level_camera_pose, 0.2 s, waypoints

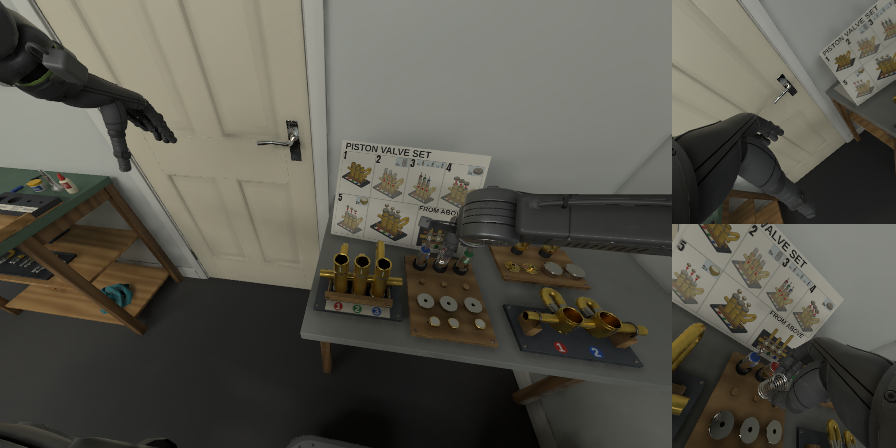R 243 392 337, 0 100 0, 43 -1 90, 17, tips 13 24 104, 19 55 105, 6 53 105, -8 34 49, -18 33 44. L -303 174 361, 0 100 0, -15 0 -99, 81, tips 13 10 103, 18 -89 104, 3 -90 105, -11 -90 102, -24 -88 86. Base. Camera 560, 0 68 73, 100 0 0
R561598334500600500543499590017t500500500i500500500m500500500r500500500l500500500 L424543340500600500485500401081t500500500i500500500m500500500r500500500l500500500 B500500500

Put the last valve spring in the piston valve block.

R545592333500600500532500595002t501511497i499494498m500495498
